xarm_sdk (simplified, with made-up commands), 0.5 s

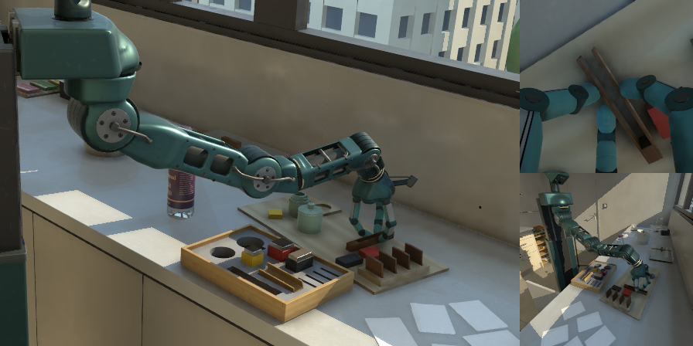R 734 131 902, 16 -5 -99, -68 -73 -7, 19, tips 0 -16 150, 19 11 152, -13 7 149. Base. Camera -145 -1353 1663, 34 87 -35, 94 -34 7
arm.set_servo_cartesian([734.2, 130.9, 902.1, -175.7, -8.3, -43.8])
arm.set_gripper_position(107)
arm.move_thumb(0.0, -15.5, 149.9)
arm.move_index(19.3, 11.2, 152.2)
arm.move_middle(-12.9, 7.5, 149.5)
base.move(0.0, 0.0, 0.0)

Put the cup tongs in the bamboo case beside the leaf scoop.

arm.set_servo_cartesian([700.1, 138.8, 911.8, -175.5, -8.1, -58.3])
arm.set_gripper_position(22)
arm.move_thumb(0.0, -11.3, 147.9)
arm.move_index(6.4, 4.2, 145.9)
arm.move_middle(-6.4, 3.5, 145.9)
